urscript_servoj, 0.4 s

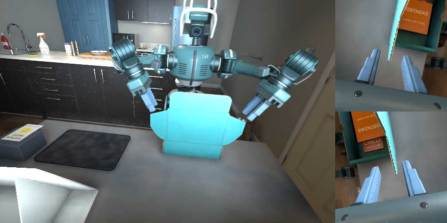R joints 90 28 -64 55 100 -99 -60, 593 -172 232, -3 45 -89, 100 0 -3, 36. L joints 89 30 -64 55 101 -97 -61, 598 175 233, 0 -48 -88, -100 0 -1, 36. Torso joints 337. Base. Camera 1108 -86 477, -89 -5 -46, -8 99 5
servoj([1.5622, 0.4972, -1.1218, 0.9594, 1.7418, -1.7343, -1.0414]) # right
rq_move(170) # right
servoj([1.5593, 0.5175, -1.1249, 0.9683, 1.7577, -1.6974, -1.0638]) # left
rq_move(171) # left
set_torso([0.337])
set_base([0.000, 0.000, 0.0000])

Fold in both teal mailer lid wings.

servoj([1.4866, 0.4825, -1.1294, 1.0058, 1.7062, -1.6585, -1.0328]) # right
servoj([1.4727, 0.5292, -1.1278, 1.0774, 1.7249, -1.6074, -1.0170]) # left
